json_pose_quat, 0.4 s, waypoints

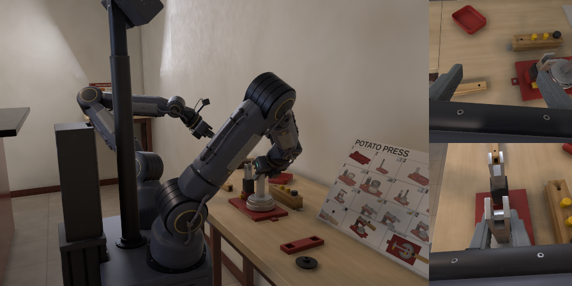R 440 62 127, 1 77 -64, 100 -1 0, 22. L 386 267 219, 75 -16 -65, -21 -98 0, 101. Base. Camera -207 -1024 500, 39 90 -20, 91 -40 -2
{"right": {"position": [0.440, 0.062, 0.127], "rotation": [0.297, -0.645, -0.636, -0.301], "gripper": 0.022}, "left": {"position": [0.386, 0.267, 0.219], "rotation": [0.045, 0.902, -0.095, 0.418], "gripper": 0.101}, "base": [0.000, 0.000, 0.000]}

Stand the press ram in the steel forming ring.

{"right": {"position": [0.440, 0.062, 0.125], "gripper": 0.000}, "left": {"position": [0.386, 0.267, 0.220]}, "base": [0.001, -0.001, 0.000]}
